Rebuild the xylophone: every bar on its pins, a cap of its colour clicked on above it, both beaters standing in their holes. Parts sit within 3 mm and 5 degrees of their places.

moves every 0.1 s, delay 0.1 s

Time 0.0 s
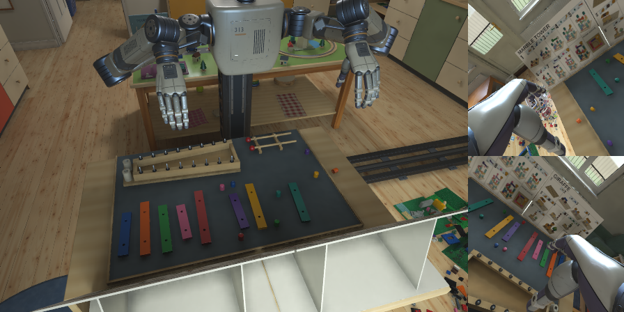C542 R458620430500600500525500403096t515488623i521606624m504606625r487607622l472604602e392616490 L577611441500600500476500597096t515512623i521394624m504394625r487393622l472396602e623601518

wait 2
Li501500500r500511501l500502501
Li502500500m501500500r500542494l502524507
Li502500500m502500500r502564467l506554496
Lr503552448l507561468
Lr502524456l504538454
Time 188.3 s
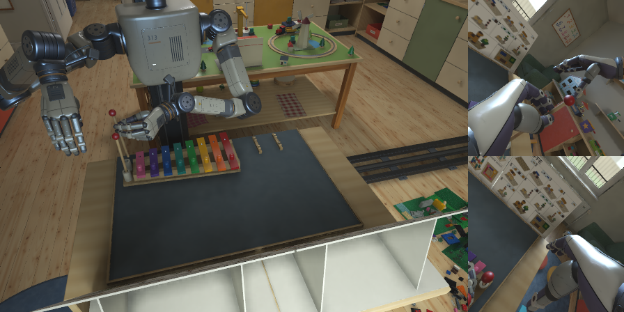C542 R396620404500600500538500407096t515488623i521606624m504606625r487607622l472604602e322616455 L408635433403502476476500597003t515461624i523443626m506444625r490457556l478458550e506669517

hold
L500501500
hold
hold
L500500501499499500500
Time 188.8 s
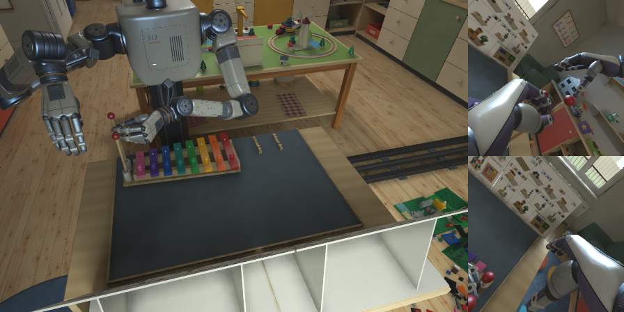C542 R396620404500600500538500407096t515488623i521606624m504606625r487607622l472604602e322616455 L407636433403500476476500597003t515461624i523443626m506444625r490457556l478458550e505671518

L501502501
L500504501
L500505500
L500506500
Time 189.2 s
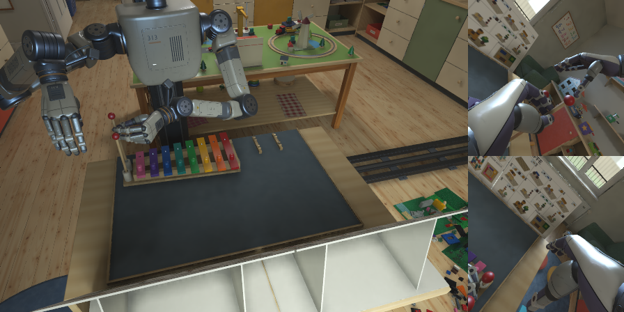C542 R396620404500600500538500407096t515488623i521606624m504606625r487607622l472604602e322616455 L408637433403500475475501597003t515461624i523443626m506444625r490457556l478458550e504672519

L500506500
L500506500t501483494
L500506500
L500507500
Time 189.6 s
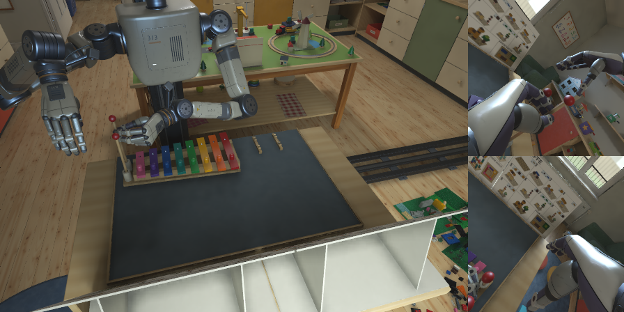C542 R396620404500600500538500407096t515488623i521606624m504606625r487607622l472604602e322616455 L407639433403500475475501597003t515461625i523443626m506444625r490457556l478458550e504672520

L500507500
L500506501
L500506501
L500506501
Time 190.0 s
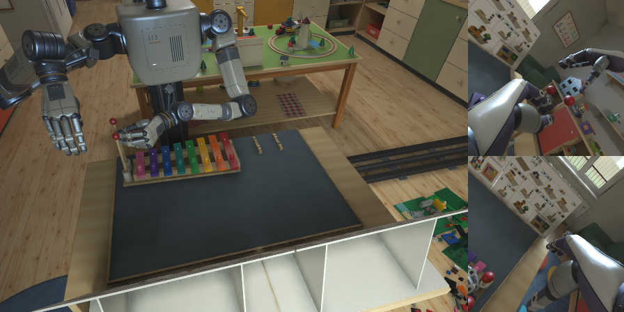C542 R396620404500600500538500407096t515488623i521606624m504606625r487607622l472604602e322616455 L407642433403500475475501597003t514461625i523444626m506444625r490457556l478458550e504673521

L500506500
L501506501
L501506501
L500506501
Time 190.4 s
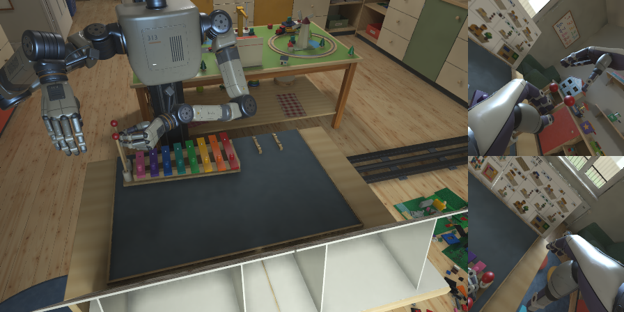C542 R396620404500600500538500407096t515488623i521606624m504606625r487607622l472604602e322616455 L408644433403500475475501597003t514461625i523444626m506444625r490457556l478458550e503674522

L500506500
L500506500
L500505500
hold
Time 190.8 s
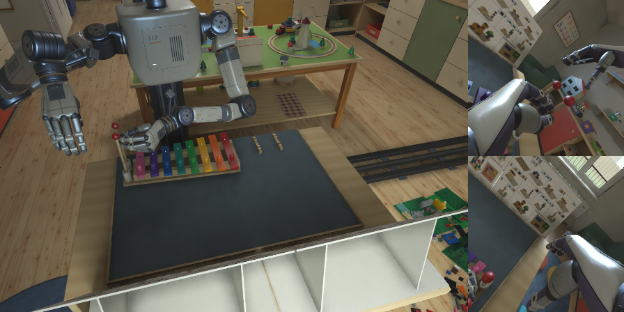C542 R396620404500600500538500407096t515488623i521606624m504606625r487607622l472604602e322616455 L408646433403500475475501597003t514461625i523444626m506444625r490457556l478458550e503675524

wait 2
L500500500
L501501500
hold
L500502501t501487496i499507498m500507497
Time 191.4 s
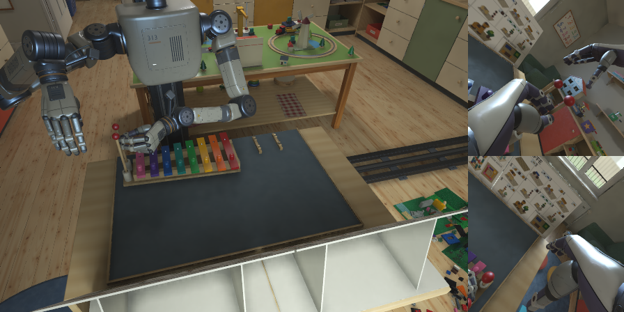C542 R396620404500600500538500407096t515488623i521606624m504606625r487607622l472604602e322616455 L408647433403500475475501597003t514461625i523444626m506444625r490457556l478458550e503675524

Lt500496499i500502499m500502499
L500501500t500501500i500499500m500499500
Lt500503500i500496500m500497500
Lt500505500i500495500m500495500
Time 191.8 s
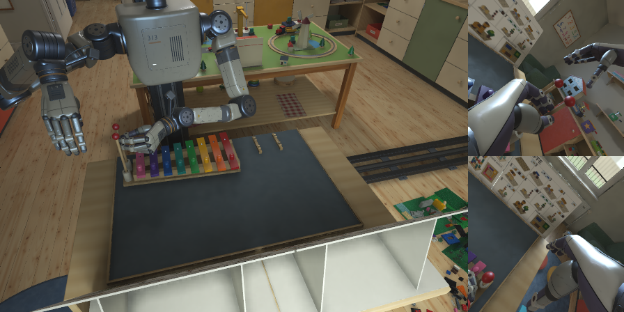C542 R396620404500600500538500407096t515488623i521606624m504606625r487607622l472604602e322616455 L408647434403500475475501597006t514463625i524443626m506442626r490457556l478458550e503675524

Lt500511499i500490499m500489499r500502504l500502504
Lt501509500i500493500m500493500r500501504l500501503
Lt501505500r500502507l501502506
Ll501501502
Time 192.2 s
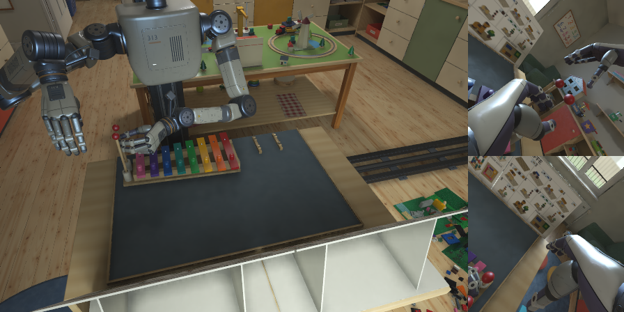C542 R396620404500600500538500407096t515488623i521606624m504606625r487607622l472604602e322616455 L408648433403500475475501597024t515473625i524434625m506433625r490458559l478459553e503675524

Lr500500504l501502503
Lr500500502l501501503
Lr500500502
Lr500500502l500500502
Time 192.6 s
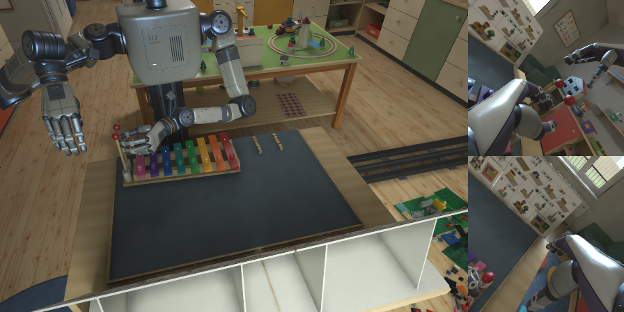C542 R396620404500600500538500407096t515488623i521606624m504606625r487607622l472604602e322616455 L408648433403500475475501597024t515473625i524433626m506433626r490459564l479461558e503675524

Lr500500502
hold
hold
hold
hold
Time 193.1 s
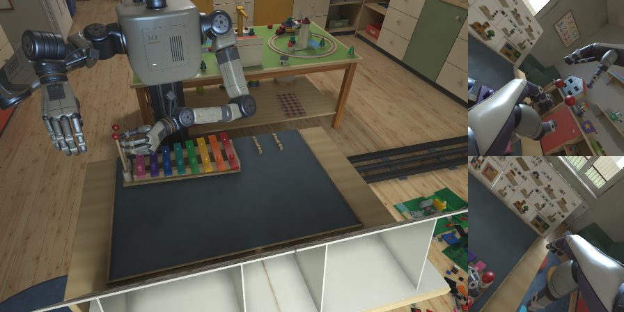C542 R396620404500600500538500407096t515488623i521606624m504606625r487607622l472604602e322616455 L408648433403500475475501597024t515473625i524433626m506433626r490459566l479461559e503675524

hold
hold
hold
L510498503e512496502
